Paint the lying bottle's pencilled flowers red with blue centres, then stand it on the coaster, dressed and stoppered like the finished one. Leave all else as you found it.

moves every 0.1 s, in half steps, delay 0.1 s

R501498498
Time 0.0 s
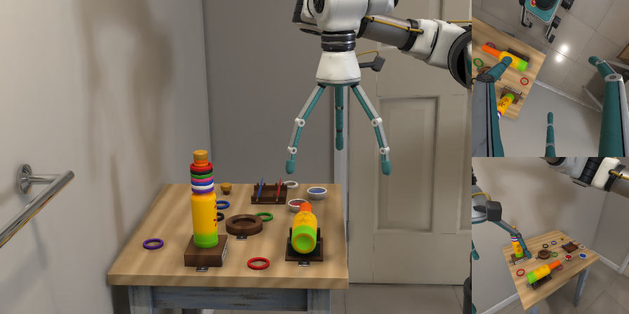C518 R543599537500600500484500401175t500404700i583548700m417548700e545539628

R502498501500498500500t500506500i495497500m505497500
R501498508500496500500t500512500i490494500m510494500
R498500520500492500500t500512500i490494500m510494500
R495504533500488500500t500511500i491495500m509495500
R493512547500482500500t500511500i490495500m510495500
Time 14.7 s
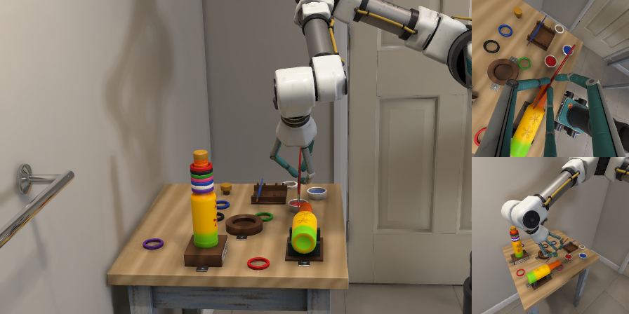C518 R530629608507581558599500488015t500494699i516508699m484508699e549529645

hold
hold
hold
R501496487
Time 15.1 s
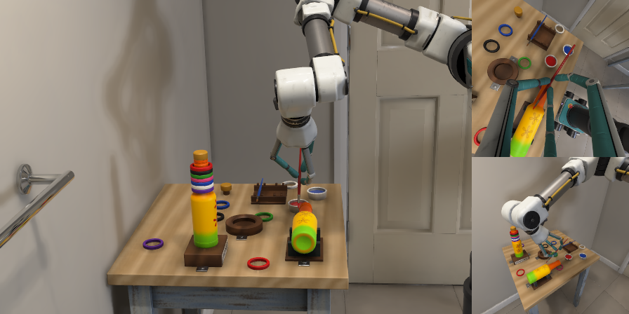C518 R530629608507581558599500488015t500494699i516508699m484508699e548529645

R501496474
R499496456
R499496443
R496500435e493512438
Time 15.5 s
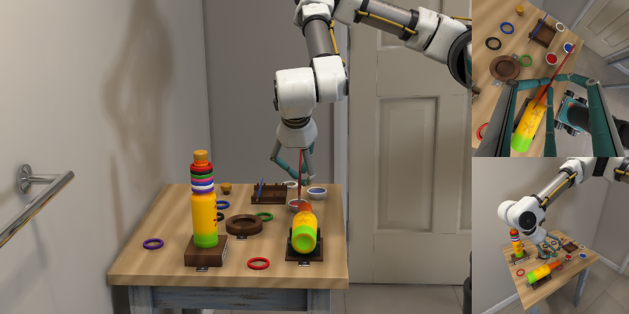C518 R530629604507581558599500488015t500494699i516508699m484508699e548530643

R497502434
R496506441
R500506452
R499506470
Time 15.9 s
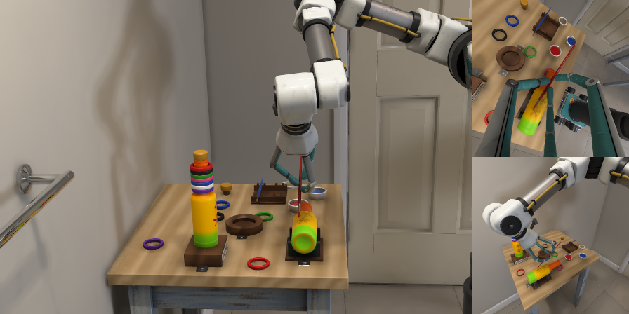C518 R529630595507581558599500488015t500494699i516508699m484508699e547532633

hold
R502504494
R505506497
hold
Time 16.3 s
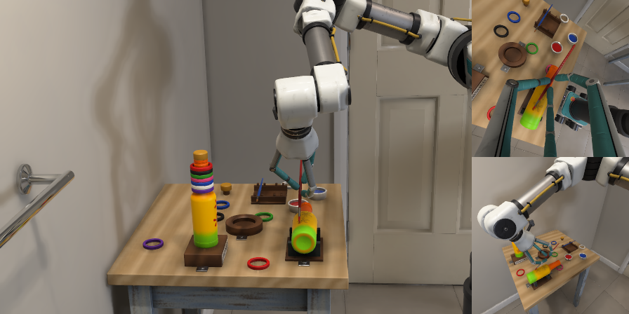C518 R529631592507581558599500488015t500494699i516508699m484508699e547533630

R506502500
R503494503
R503490505
R505494504
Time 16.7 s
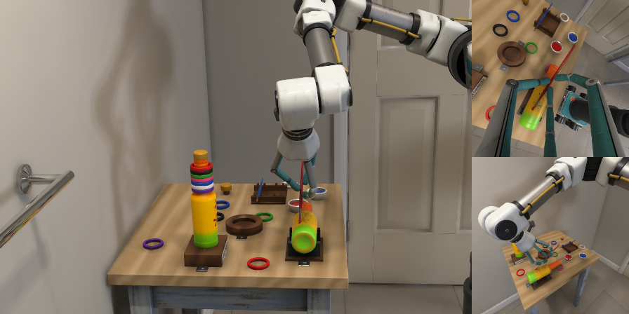C518 R530631592507581558599500488015t500494699i516508699m484508699e547533630

R506500502
R506504500
hold
R504496501
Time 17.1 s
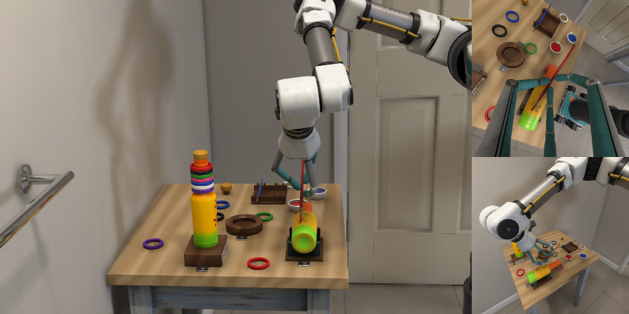C518 R530631593507581558599500488015t500494699i516508699m484508699e547533631

R505490504
R505494504
R504500501
hold
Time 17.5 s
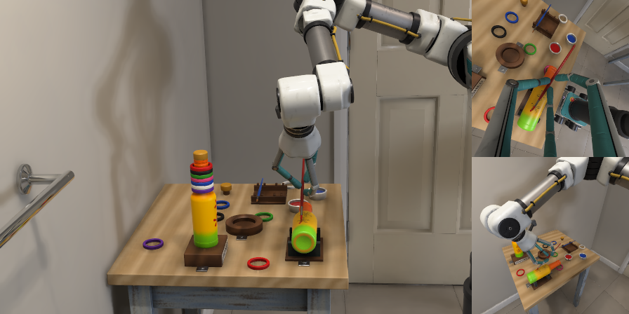C518 R531631594507581558599500488015t500494699i516508699m484508699e547533632

R504502498
R503494500
R502490501
R503488505
